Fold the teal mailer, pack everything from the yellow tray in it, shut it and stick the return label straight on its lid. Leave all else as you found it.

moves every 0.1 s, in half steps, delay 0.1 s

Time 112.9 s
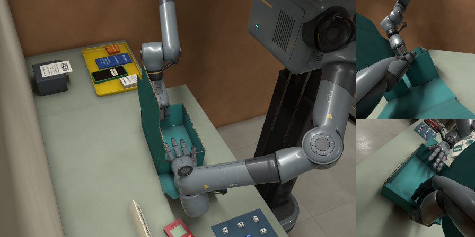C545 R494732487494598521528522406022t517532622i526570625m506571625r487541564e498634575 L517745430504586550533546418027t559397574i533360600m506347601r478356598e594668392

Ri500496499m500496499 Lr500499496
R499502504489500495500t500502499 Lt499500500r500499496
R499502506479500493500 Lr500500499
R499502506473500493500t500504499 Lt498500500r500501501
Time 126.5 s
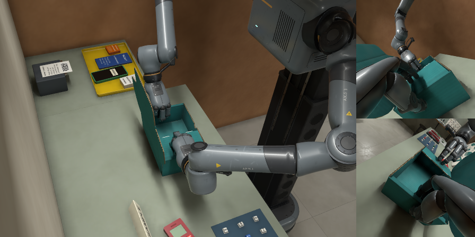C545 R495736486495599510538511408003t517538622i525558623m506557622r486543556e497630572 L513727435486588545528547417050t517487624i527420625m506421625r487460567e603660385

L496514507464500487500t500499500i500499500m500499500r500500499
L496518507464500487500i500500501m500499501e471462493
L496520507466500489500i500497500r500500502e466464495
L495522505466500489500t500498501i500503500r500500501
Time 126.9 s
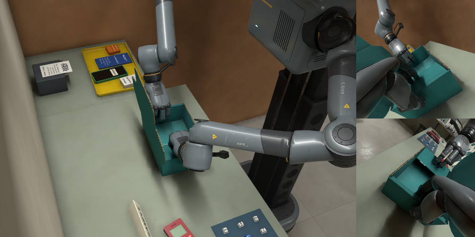C545 R495736486495599510538511408003t517538622i525558623m506557622r486543556e497630572 L513730436495598520531521407044t517483623i526423625m506422624r487460566e598652383

L498522501464500489500t500493499i500504499m500503499
L499518498466500489500m500503499r500500498
L498514491475500492500t500494499i500504500m500504500
L499508487485500494500m500503500r500500498
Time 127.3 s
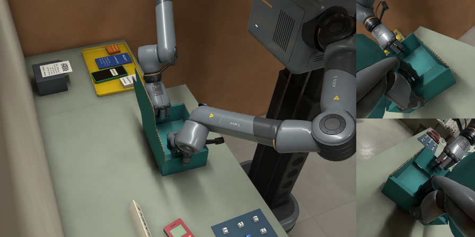C545 R495736486495599510538511408003t517538622i525558623m506557622r486543556e497630572 L513734435503600495532494405038t517479623i526426624m506423624r487460566e591647383

L502496486484500496500t500497500
L502488490483500496500t500497500i500504500m500503500r500500499
L500490494t500497500
R498500500500500500500 L498504501506500501500i500505500m500504500
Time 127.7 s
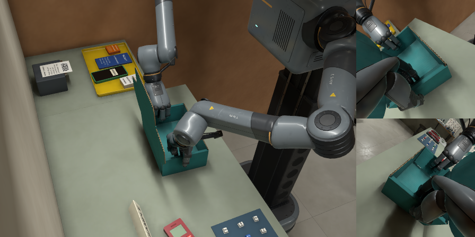C545 R495736486495599510538511408003t517538622i525558623m506557622r486543556e497630572 L514733433507598482532481407034t517475623i526426625m506425624r487460564e589645383

L498508500508500502500t500497499i500505499m500504499
R499502498 Li500505499m500503499
Lt500497500m500503500
L500502500
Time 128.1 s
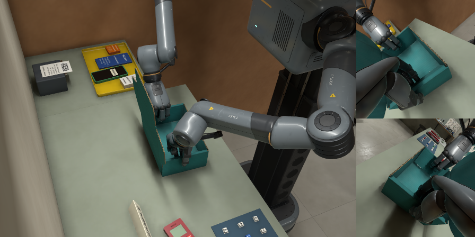C545 R495736486495599510538511408003t517538622i525558623m506557622r486543556e497630573 L514733433507599485532483407027t517473622i526430624m506428624r487460564e589645383

hold
R500506500 L498498500496500499500t501496500i500504500m500502500
R500510500t504534482i499482492 L499496498492500498500t501495499m500503499
R500512502 L499496498492500498500t501494499i500505500m500504499r500499499
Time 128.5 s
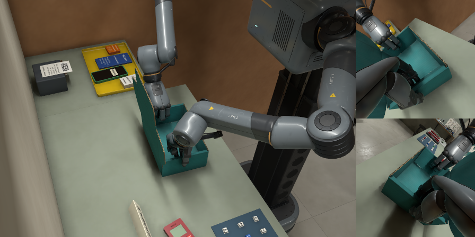C545 R495736486495599509538511408003t517538622i525558623m506557622r486543556e497630572 L513733433507598484532482407026t517472623i526431624m506429625r487460564e589645383

R500514502 Lt500493498i499507498m500506498
R500516502 L499500498508500502500t500492498
L499500496521500507500t501491498i499507499m500505499r500500499
Rt506536480i499484493 L500500494527500509500t501490497
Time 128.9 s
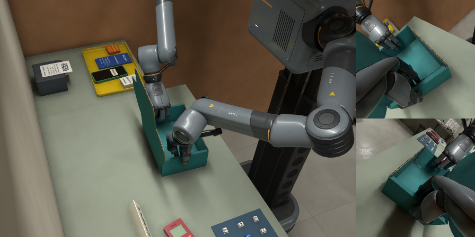C545 R495736486495599509538510408003t516538622i525558623m506557622r486543556e497631572 L514732433507598483532481407021t517471623i525433624m506432623r487459563e589645383

L497500495527500509500t501489497i500506499m500503499
L497500495525500508500t501487496i499507498m500504499r500500499
L499500496527502509500i499508498m500505499
L499502496527500507500t501486496
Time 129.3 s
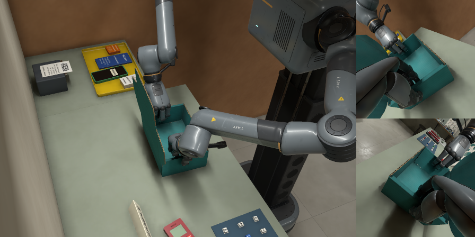C545 R495736486495599509538510408003t517538622i525558623m506557622r486543556e497631572 L514732432500600502532502405017t517468622i525435624m506435623r487459562e595647382

L497502495527500507500t502485496i499508498m500505499
L497502495527500509500t502484495i499508497m500505498r500500499
L497504497525500508500t502484495i499509497m500506498
L496502499517500504500t502483494i499510497m500507497
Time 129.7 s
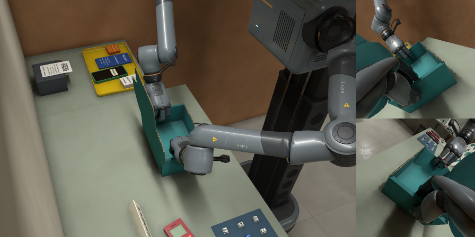C545 R495736486495599509538511408003t517538622i525558623m506557622r486543556e497631572 L514732432493597522531523408013t517466622i525437624m506437624r487459562e600653383

Lt502483494
Lt502483494i499510497m500507497
L497502505t502482493r500499499
Lt502481493i499511497m500508497
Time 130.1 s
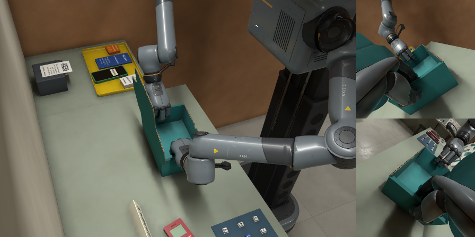C545 R495736486495599509538511408003t517538622i525558623m506557622r486543556e497631572 L514732432491595529531531410011t517465622i525438624m506438623r487459561e601655383

L498502501506502501500t503480492i499511496
L498504500512502503500e501510504
L498504500512500503500t503478491i499512495m500509496r500500499
L498504500510500502500
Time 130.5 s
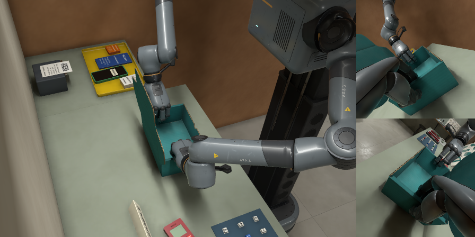C545 R495736486495599509538511408003t517538622i525558623m506557622r486543556e497631572 L514732431489593534530536411010t517464622i525438624m506438624r487458560e601656384

L498504501508500502500t503477490i499513495m500510495
L497502503506502501500
Lt504476490i499514495m500511495
L497502503502500499500
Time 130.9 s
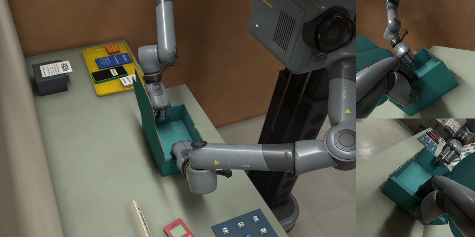C545 R495736486495599509538511408003t517538622i525558623m506557622r486543556e497631572 L514733431487592538529540413009t517464621i525438624m506438624r487458559e602658384

Lt504475489i499516494m500512494r500500499
Lt504474488m500513494
L498502500500500500500
Lt504472487i499517493m500514493
hold
Lt505471486i499518492m500515492r500499499
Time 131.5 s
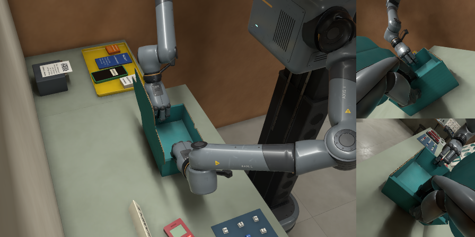C545 R495736486495599509538510408003t517538622i525558623m506557622r486543556e497631572 L514733431487592538529540413009t516463621i525438624m506437624r487458558e602658384

hold
L495500503493500496500t504475489i499516494m500513494
L496500507480502491500t503481493i499512496m500510496r500500499
L495500511472502489500t501491497i500506498m500505498
L493500511469500490500t500499500i500500501m500500501r500500501
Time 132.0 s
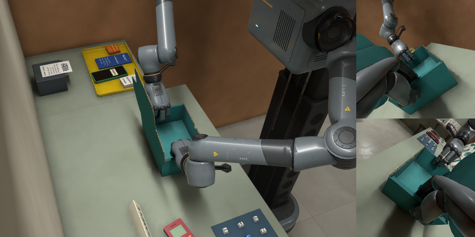C545 R495736486495599509538511408003t517538622i525558623m506557622r486543556e497631572 L514732431491595529530530409009t516464622i525438624m506438624r486457557e601656384

L496502509469500490500t500499499i500498500m500498500r500500501
L494504507469500490500t500499499i500497500m500497500
L494504507468500490500t500499499i500497500m500497500e468466498
L495502505468500488500t500500499i500497500m500497500
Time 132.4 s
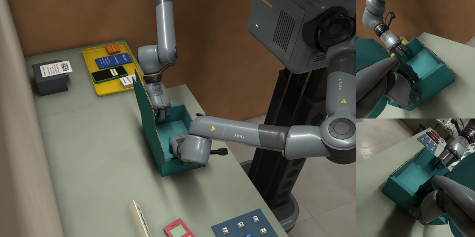C545 R495736486495599509538510408003t517538622i525558623m506557622r486543556e497631572 L514732432499600506532506405016t516468622i525435624m506435624r486457558e596649382

L495502505468500488500t500500499i500497500m500496500
L497502505468500490500i500497500
L497502503477500494500
L498502501490500498500
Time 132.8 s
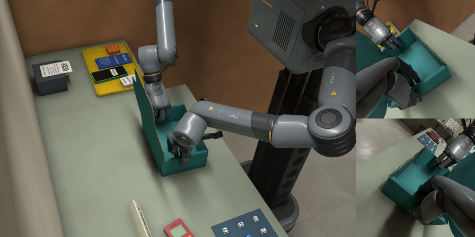C545 R495736486495599509538510408003t517538622i525558623m506557622r486543556e497631572 L514732433507598483531481407022t516470622i525431624m506431624r486457558e589644383

Lt501497499
Lt501502501m500498501r500502509
Lt502492499i500506499m500504499r500502507
Lt503478493i499513496m500512496r500501504
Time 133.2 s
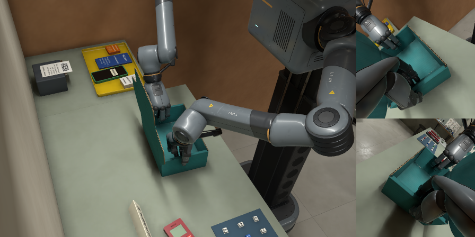C545 R495736486495599509538510408003t517538622i525558623m506557622r486543556e497631572 L513732433507598481531479407024t516471622i526431625m506430624r487459562e588643383

Lt505464484i498520494m500519493r500500497
Lt505466484m500515494r500500497
L498502500506500501500t505467483i499516494m500515494r500500497
L499502498517500504500t505466483i499516494m500515494r500500497
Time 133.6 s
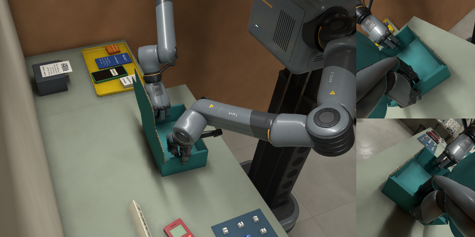C545 R495736486495599509538511408003t517538622i525558623m506557622r486543556e497631572 L514732432507598481531480407012t517465622i525438623m506437622r487459561e588643383

L497500497525500508500
L496500499527500509500m500512495r500499497
L496500501527500509500t505469484i499514495m500511496
L496500501527500509500
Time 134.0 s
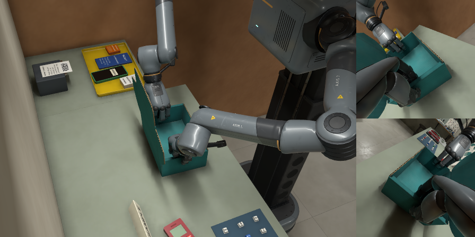C545 R495736486495599509538511408003t517538622i525558623m506557622r486543556e497631572 L514732431501600498532498405003t516461620i525441622m506441622r487459558e593645382

L496500501527500509500i499515495m500513495r500499499
L496502501529502509500
L495502503529502509500
L495502503527500509500i499516493m500514492
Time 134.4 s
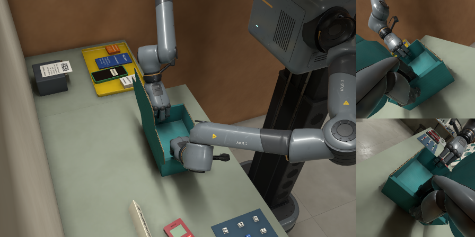C545 R495736486495599509538511408003t517538622i525558623m506557622r486543556e497631572 L514732431494598518531519407003t516460620i525440624m506440623r486457557e598650382

L495502503521500505500
L495500505512500503500e497508503
hold
hold
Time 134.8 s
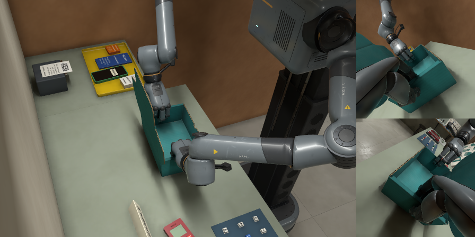C545 R495736486495599509538511408003t517538622i525558623m506557622r486543556e497631572 L514733431491595529530530410003t516459620i525440624m506440624r486457557e600654383

L494502507500500500500
Rt505531484i499487495m500489495 L494506509494500499500t504476488i499514494m500512493
Rt504528487i499489496m500491496 L493512511487502495500t504479491i499513495m500510495
Rt504526488i499490496m500492496 L493518511483502494500t503482492i499511495m500509495
